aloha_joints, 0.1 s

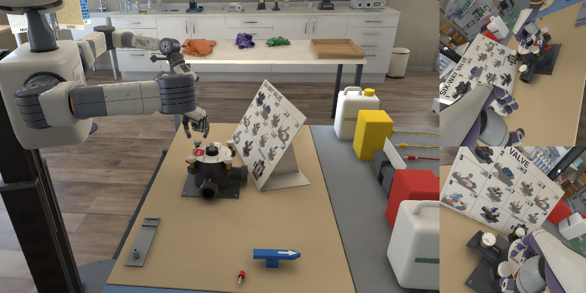R joints 94 13 -104 111 55 -92 116, 486 22 979, 1 0 -100, 97 -23 1, 26, tips 15 18 125, 15 75 125, 6 44 74, -10 40 65, -22 39 58. L joints 99 78 -102 113 106 -52 -26, 481 291 1023, 0 0 -100, -57 82 0, 35, tips 15 -22 124, 23 -71 125, 7 -72 125, -10 -40 66, -21 -40 59. Torso joints 728. Base. Camera 358 -1137 1552, 16 87 -47, 98 -19 -2
[1.733, 1.355, -1.787, 1.974, 1.843, -0.908, -0.446, 0.36, 0.015, -0.022, 0.124, 0.023, -0.071, 0.125, 0.007, -0.072, 0.125, -0.010, -0.040, 0.066, -0.021, -0.040, 0.059, 1.642, 0.218, -1.811, 1.943, 0.956, -1.603, 2.016, 0.27, 0.015, 0.018, 0.125, 0.015, 0.075, 0.125, 0.006, 0.044, 0.074, -0.010, 0.040, 0.065, -0.022, 0.039, 0.058, 0.728, 0.000, 0.000, 0.000]

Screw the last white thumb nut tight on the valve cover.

[1.733, 1.355, -1.787, 1.974, 1.843, -0.907, -0.446, 0.36, 0.015, -0.022, 0.124, 0.024, -0.072, 0.126, 0.007, -0.072, 0.125, -0.010, -0.040, 0.066, -0.021, -0.040, 0.059, 1.648, 0.219, -1.803, 1.945, 0.965, -1.607, 2.011, 0.27, 0.015, 0.018, 0.125, 0.016, 0.075, 0.125, 0.006, 0.043, 0.073, -0.010, 0.040, 0.065, -0.021, 0.040, 0.059, 0.729, 0.000, 0.000, 0.000]
